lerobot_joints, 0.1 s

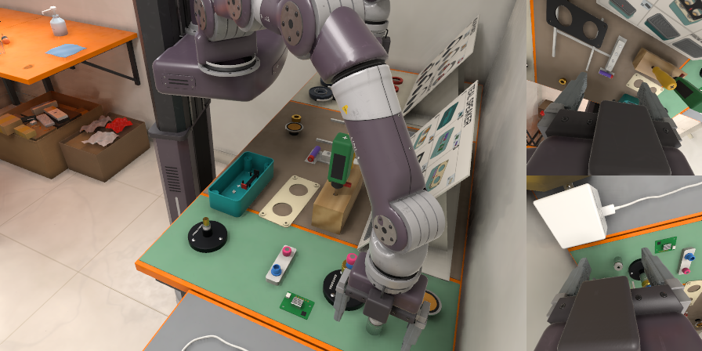R joints 51 70 5 63 0 43 57, 388 -595 916, 0 0 -100, -95 31 1, 94. L joints -35 20 24 106 0 29 35, 351 -17 1051, 0 0 -100, 0 -100 0, 94. Torso joints 832. Base. Camera 287 -953 1462, -15 77 -61, 98 20 0
{"right_j1.pos": 51.0, "right_j2.pos": 70.2, "right_j3.pos": 4.5, "right_j4.pos": 62.8, "right_j5.pos": -0.3, "right_j6.pos": 42.6, "right_j7.pos": 57.0, "right_grip.pos": 100, "left_j1.pos": -35.2, "left_j2.pos": 20.1, "left_j3.pos": 24.4, "left_j4.pos": 106.0, "left_j5.pos": 0.0, "left_j6.pos": 29.4, "left_j7.pos": 35.2, "left_grip.pos": 100, "t1.pos": 832.4, "forward.pos": 0.0, "left.pos": 0.0, "turn_left.pos": 0.0}

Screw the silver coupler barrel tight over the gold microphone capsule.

{"right_j1.pos": 48.0, "right_j2.pos": 80.1, "right_j3.pos": 1.7, "right_j4.pos": 52.2, "right_j5.pos": 0.1, "right_j6.pos": 45.5, "right_j7.pos": 57.1, "right_grip.pos": 100, "left_j1.pos": -35.3, "left_j2.pos": 20.0, "left_j3.pos": 24.4, "left_j4.pos": 106.1, "left_j5.pos": 0.0, "left_j6.pos": 29.5, "left_j7.pos": 35.3, "left_grip.pos": 100, "t1.pos": 832.4, "forward.pos": 0.1, "left.pos": -0.1, "turn_left.pos": 0.0}
